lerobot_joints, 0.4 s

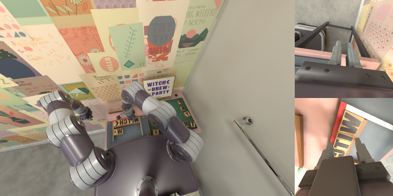R joints -36 61 14 87 1 17 94, 397 59 70, -1 0 -100, -85 -52 0, 58. L joints 28 64 13 76 0 27 -119, 469 407 84, 0 0 -100, 100 0 0, 17. Torso joints 886. Base. Head -12 54. Camera 15 -12 901, 57 -12 -81, -20 -98 0
{"right_j1.pos": -36.1, "right_j2.pos": 61.3, "right_j3.pos": 13.9, "right_j4.pos": 87.3, "right_j5.pos": 1.2, "right_j6.pos": 17.4, "right_j7.pos": 93.7, "right_grip.pos": 62, "left_j1.pos": 28.1, "left_j2.pos": 63.7, "left_j3.pos": 12.6, "left_j4.pos": 76.2, "left_j5.pos": 0.4, "left_j6.pos": 27.4, "left_j7.pos": -118.6, "left_grip.pos": 18, "t1.pos": 885.6, "forward.pos": 0.0, "left.pos": 0.0, "turn_left.pos": 0.0, "pan.pos": -11.6, "tilt.pos": 54.4}

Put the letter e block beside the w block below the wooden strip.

{"right_j1.pos": -20.5, "right_j2.pos": 62.8, "right_j3.pos": 13.1, "right_j4.pos": 84.3, "right_j5.pos": -1.0, "right_j6.pos": 19.7, "right_j7.pos": 53.2, "right_grip.pos": 62, "left_j1.pos": 28.2, "left_j2.pos": 63.7, "left_j3.pos": 12.7, "left_j4.pos": 76.2, "left_j5.pos": 0.4, "left_j6.pos": 27.4, "left_j7.pos": -118.7, "left_grip.pos": 18, "t1.pos": 885.6, "forward.pos": 0.0, "left.pos": 0.0, "turn_left.pos": 0.0, "pan.pos": -11.6, "tilt.pos": 54.4}
